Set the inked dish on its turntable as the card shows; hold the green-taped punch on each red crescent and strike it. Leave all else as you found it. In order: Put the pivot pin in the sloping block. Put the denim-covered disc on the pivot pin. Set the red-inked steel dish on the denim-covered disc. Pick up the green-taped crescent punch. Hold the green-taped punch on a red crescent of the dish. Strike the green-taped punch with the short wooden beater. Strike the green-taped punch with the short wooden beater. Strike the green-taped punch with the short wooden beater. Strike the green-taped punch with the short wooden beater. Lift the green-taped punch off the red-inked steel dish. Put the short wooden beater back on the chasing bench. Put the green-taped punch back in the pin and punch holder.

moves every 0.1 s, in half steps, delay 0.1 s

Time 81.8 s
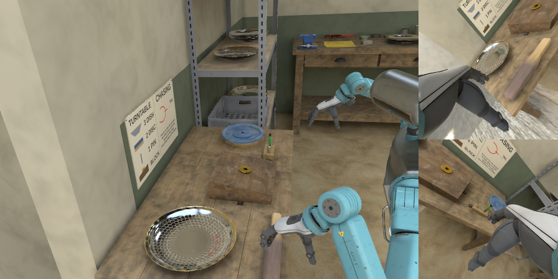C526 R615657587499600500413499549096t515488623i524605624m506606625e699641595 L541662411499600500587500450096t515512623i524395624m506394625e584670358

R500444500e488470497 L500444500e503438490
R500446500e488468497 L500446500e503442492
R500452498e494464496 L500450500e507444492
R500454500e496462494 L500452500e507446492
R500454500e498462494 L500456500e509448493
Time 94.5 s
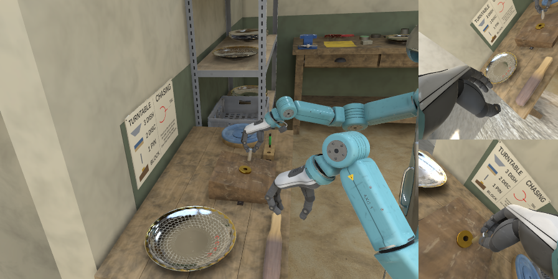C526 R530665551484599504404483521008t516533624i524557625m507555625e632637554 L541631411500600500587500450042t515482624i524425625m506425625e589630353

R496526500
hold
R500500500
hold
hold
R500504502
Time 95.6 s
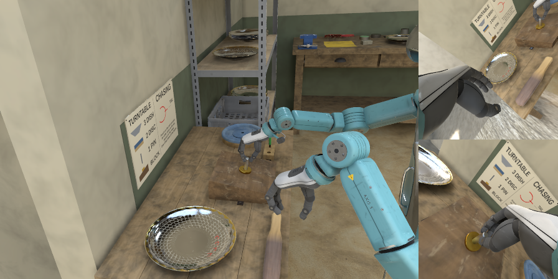C526 R527673550482598504404481519008t516533624i524557625m506555625e631640551 L541631411500600500587500450042t515482624i524425625m506425625e589630353

R498512500
R498512500
R498512500
R498512500
R498510500
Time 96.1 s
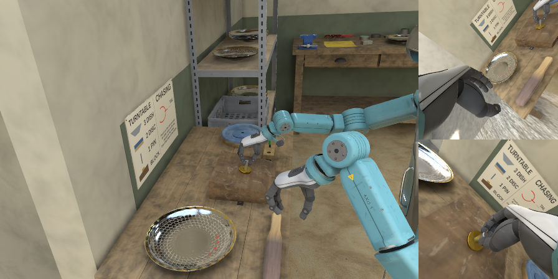C526 R527677550482598504404481519008t516533624i524557625m506555625e631640550 L541631411500600500587500450042t515482624i524425625m506425625e589630353

R498510500
R498512502
R498512502
R500512500
R498510500
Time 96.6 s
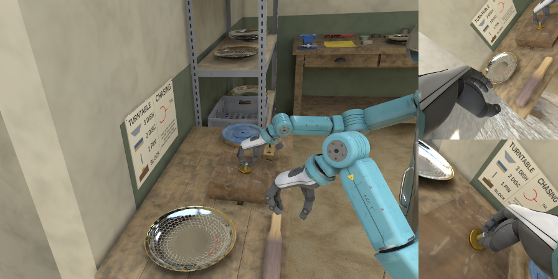C526 R526680550482598504403481518008t516533624i524557625m506555625e631641549 L541631411500600500587500450042t515482624i524425625m506425625e589630353

R498510500
R498510500
hold
hold
hold
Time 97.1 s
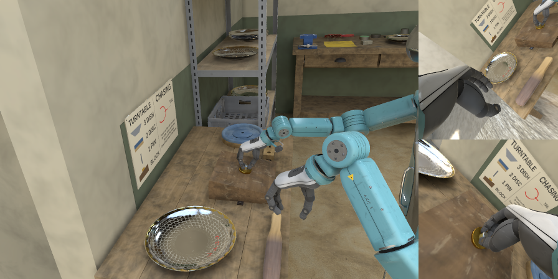C526 R526682550482598504403481518008t516533624i524557625m506555625e630641548 L541631411500600500587500450042t515482624i524425625m506425625e589630353

Rt500507498i499496498m500497499
Rt500502500i500499500m500499500
Rt500499500i500501500m500501500
Rt500499500i500501500m500501500
Rt500498500i500502500m500502500
Rt500498500i500503500m500503500
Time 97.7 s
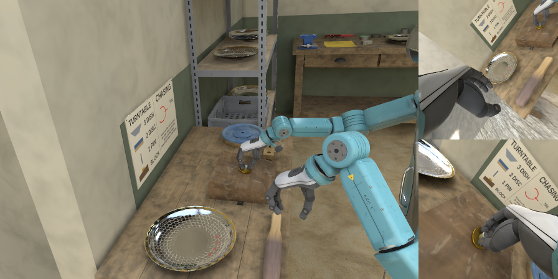C526 R526682550482598504403481519011t516532624i524559625m506556626e630641548 L541631411500600500587500450042t515482624i524425625m506425625e589630353

Rt500493500i500508500m500510499
Rt500488500i500513500m500516499
Rt500488500i500513500m500516500
Rt500493500m500510500
Ri499504500
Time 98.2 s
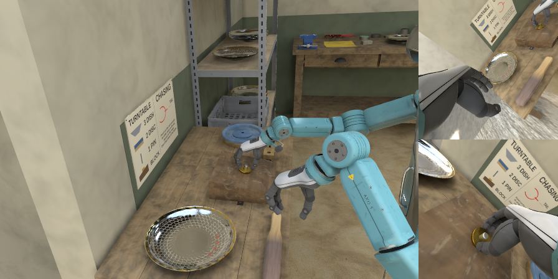C526 R526682550482598504404481519038t516520624i524573626m506573625e630641548 L541631411500600500587500450042t515482624i524425625m506425625e589630353

Rm500501500
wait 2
R502496500 L498502502500502500500
R504480500 L495508510502510500500
R506462496500498500500 L491514519502520500500
R513448485500490500500 L488520527504528502500
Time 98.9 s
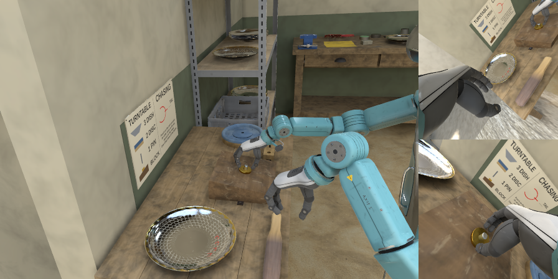C526 R526680550482598504403481518042t516518624i523575625m506575625e631641549 L540631412500600500585500448042t515482624i524425625m506425625e589631353

R520448473500484500500 L484524533504534502500
R520464465500476500500 L483526537504536502500
R519480461500472498500 L481524537504536500500
R517490459500472498500 L482524535506536500500
R515492459500472500500 L482526535506536502500
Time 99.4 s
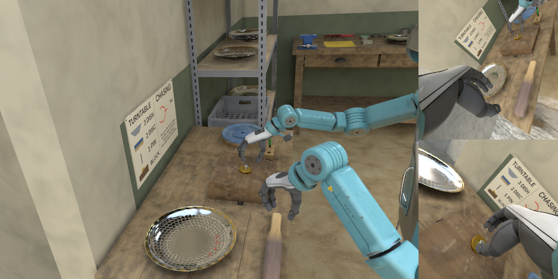C526 R531670543481598502402481502042t516518624i523575625m506575625e633641553 L536637421500600503566503425042t515482624i524425625m506425625e587631354

R517494459498470500500 L484526535506536502500
R517494459498470498500e503496510 L483524537506536502500
R517494461500472498500e501494508 L481524537504536500500
R515492461500472500500 L482526535504536500500
R517494459498470500500 L482526535506536500500
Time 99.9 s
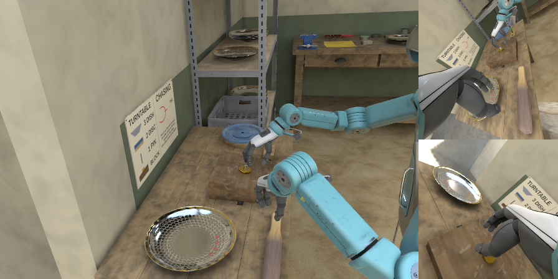C526 R535668532482598497404482477042t516518624i523575625m506575625e635641555 L531644430501600508537507408042t515482624i524425625m506425625e582630358

R517496459498470498500 L483526537506536502500
R517494459500472498500 L481526537504536502500
R515492459500472500500 L482526535504536502500
R515492459498472500500 L484526535504536500500
R517494459498470500500 L483526537504536500500
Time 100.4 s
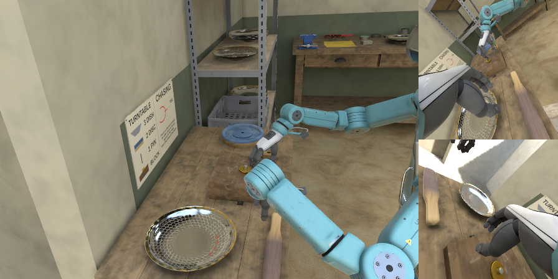C526 R539666521484598492414482453042t516518624i523575625m506575625e634640555 L527651440503599511505511401042t515482624i524425625m506425625e573636371

R517494459500470498500 L481526537504538502500
R517494459500472498500 L481526537504538502500
R515494459500472500500 L482524535504536502500
R515494461500472500500 L483524537504534502500
R515492461500472500500 L483524537504534502500
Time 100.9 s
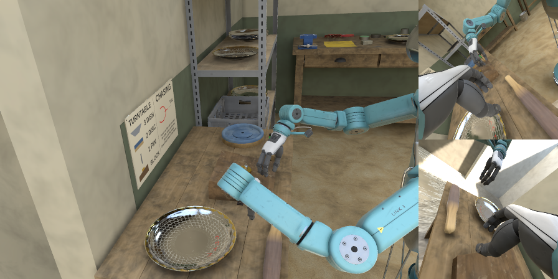C526 R544665510487598488429482432042t516518624i523575625m506575625e632639552 L522658450506599514471515405042t515482624i524425625m506425625e565637387

R514494467498476500500 L484524533504534500500
R510496475498482498500 L486518525504526500500
R505498484500490498500 L493512518502516502500
R503498492 L497506508500508502500
R502500498500498500500
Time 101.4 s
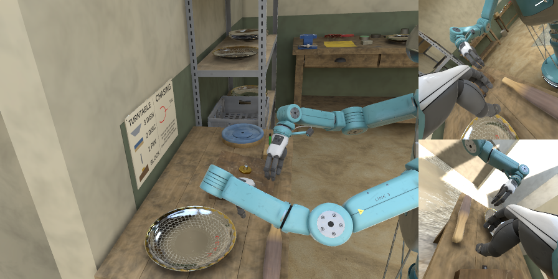C526 R547663502490598486443483420042t516518624i523575625m506575625e629638549 L518663457509598515448518416042t515482624i524425625m506425625e560634402

R500500500
R500500500
B501500499
B505498496
B513494490
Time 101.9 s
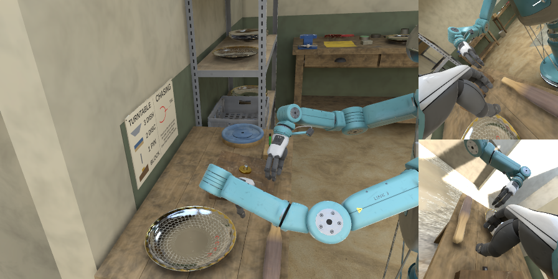C526 R547663502490599486444483419042t516518624i523575625m506575625e629638549 L518663458509598515447517417042t515482624i524425625m506425625e559633403

B522490483
B530487477
B537484472
B544481467
B549478462
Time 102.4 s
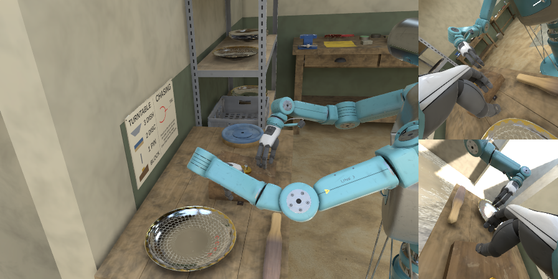C526 R542663525489599487437483424042t516518624i523575625m506575625e627638564 L510663484510598514441518422042t515482624i524425625m506425625e548634422

B554476458
B558474455
B561472453
B562471451
B563471450
